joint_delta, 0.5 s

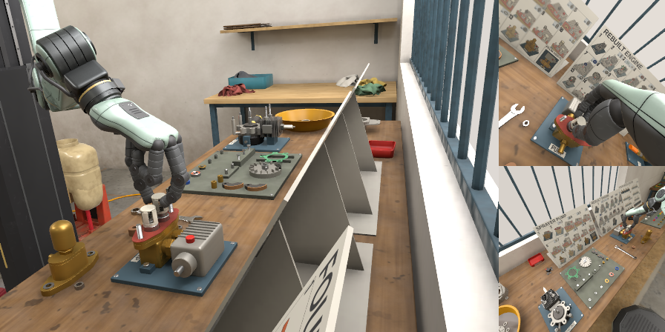R joints 42 21 88 22 -79 -41, 586 -345 117, 0 -6 -100, 100 -1 0, 16, tips 20 39 149, 31 72 150, 8 75 149, -13 51 68. Torso joints 740. Base. Camera 936 -872 363, -32 89 -32, 95 31 -7

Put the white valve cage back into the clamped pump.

R500497499501503498485t502506498i499497499m500497499r500500500 B500500500
